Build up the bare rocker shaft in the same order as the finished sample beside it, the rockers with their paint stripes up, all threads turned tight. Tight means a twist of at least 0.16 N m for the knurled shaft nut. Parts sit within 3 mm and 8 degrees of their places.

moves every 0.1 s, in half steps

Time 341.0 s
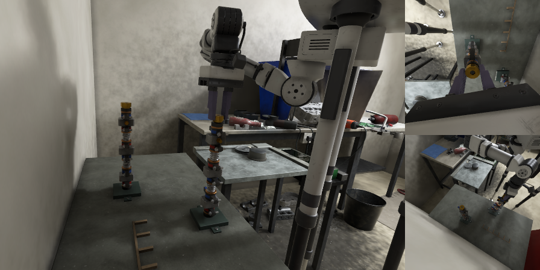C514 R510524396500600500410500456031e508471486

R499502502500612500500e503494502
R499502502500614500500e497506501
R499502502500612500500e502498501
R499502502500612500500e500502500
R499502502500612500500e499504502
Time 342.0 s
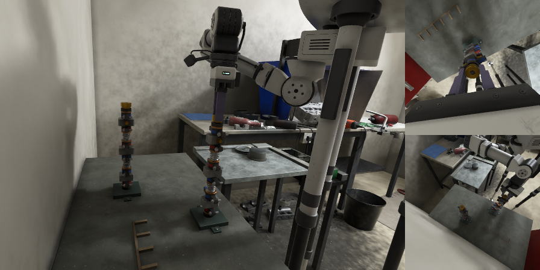C514 R509524396499600500503500600031e508471486

R499502502500612500500e501500503
R499502502500610500500e503496502
R499502502500610500500e511478502
R500502500500612500500e506488501
R500502500500604500500e506490501
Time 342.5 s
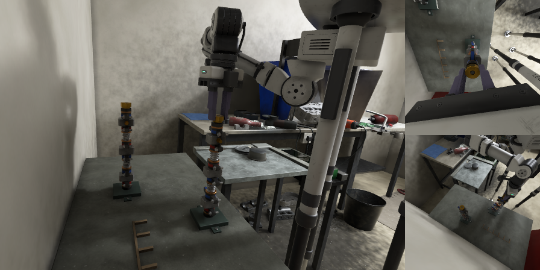C514 R509524396500600500587500549031e510469486

R500502500500564500500
R500502500500524500500
hold
hold
R500502500500498500513
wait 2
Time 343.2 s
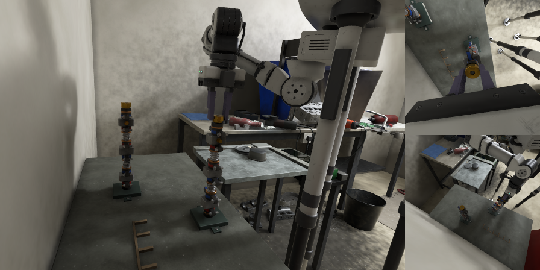C514 R509524396500600500595500531031e511467486

hold
R500500500
hold
R500498500500494500500
R500500500500456500500
